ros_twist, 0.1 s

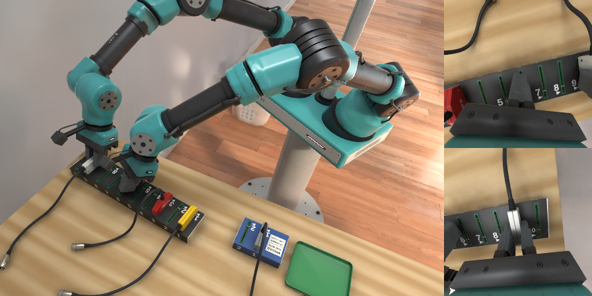R 824 -113 57, 27 11 -96, 40 -92 0, 13. L 791 9 49, 47 1 -88, 2 -100 0, 0. Camera 939 511 693, -48 -53 -70, -80 59 10

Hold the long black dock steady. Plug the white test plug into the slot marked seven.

right_twist: {linear: {x: -0.001, y: 0.000, z: 0.024}, angular: {x: 0.00, y: 0.00, z: 0.00}}
right_gripper: {position: 0.000}
left_twist: {linear: {x: 0.000, y: 0.000, z: 0.000}, angular: {x: 0.00, y: 0.00, z: 0.00}}
left_gripper: {position: 0.000}
